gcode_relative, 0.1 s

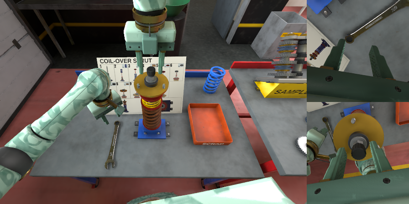R 456 -60 389, 0 0 -100, -18 -98 0, 44. L 466 108 146, 0 0 -100, -51 86 0, 45. Base. Head -10 53. Camera 148 -13 644, 59 -11 -80, -17 -98 0

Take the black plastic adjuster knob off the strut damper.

T2 G91 G1 X0.3 Y2.8 Z-8.0 A-0.1 B0.2 C-5.9 S45.0
